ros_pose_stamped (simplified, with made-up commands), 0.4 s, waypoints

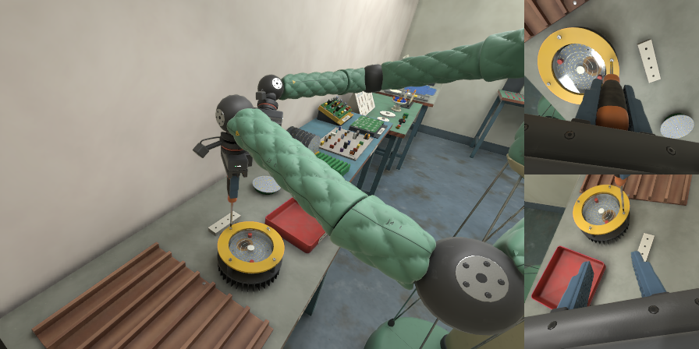R 833 -241 266, 8 70 -71, 99 -10 0, 50. L 898 -40 229, 0 0 -100, 31 -95 0, 27. Base. Camera 841 551 658, -2 -85 -53, -100 -3 9
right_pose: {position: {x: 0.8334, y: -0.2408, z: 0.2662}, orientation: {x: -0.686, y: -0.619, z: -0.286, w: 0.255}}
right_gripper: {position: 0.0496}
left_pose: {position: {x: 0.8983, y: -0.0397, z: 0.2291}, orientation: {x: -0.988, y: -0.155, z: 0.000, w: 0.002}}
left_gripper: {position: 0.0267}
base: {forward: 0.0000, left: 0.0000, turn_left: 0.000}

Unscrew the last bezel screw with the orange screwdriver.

right_pose: {position: {x: 0.8334, y: -0.2408, z: 0.2661}, orientation: {x: -0.686, y: -0.619, z: -0.286, w: 0.255}}
left_pose: {position: {x: 0.8988, y: -0.0403, z: 0.2291}, orientation: {x: -0.963, y: 0.270, z: 0.002, w: 0.001}}
left_gripper: {position: 0.0001}
